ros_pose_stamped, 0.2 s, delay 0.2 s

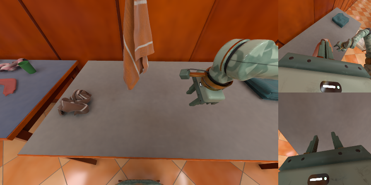R 463 -217 912, 26 0 -97, 97 -2 26, 44. L 553 30 1296, 39 -72 -57, -88 -48 0, 2. Base. Head 0 48. Camera 221 2 1215, 67 0 -74, 0 -100 0
right_pose: {position: {x: 0.4630, y: -0.2166, z: 0.9119}, orientation: {x: 0.706, y: 0.696, z: 0.094, w: 0.092}}
right_gripper: {position: 0.0437}
left_pose: {position: {x: 0.5532, y: 0.0305, z: 1.2957}, orientation: {x: 0.762, y: -0.453, z: 0.398, w: 0.236}}
left_gripper: {position: 0.0021}
base: {forward: 0.0000, left: 0.0000, turn_left: 0.000}
head: {pan: 0.000, tilt: 0.835}

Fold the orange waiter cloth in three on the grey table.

right_pose: {position: {x: 0.4599, y: -0.2180, z: 0.9134}, orientation: {x: 0.706, y: 0.695, z: 0.096, w: 0.093}}
left_pose: {position: {x: 0.5479, y: 0.0284, z: 1.2981}, orientation: {x: 0.762, y: -0.453, z: 0.399, w: 0.234}}
left_gripper: {position: 0.0000}
base: {forward: -0.0799, left: -0.0327, turn_left: -0.011}
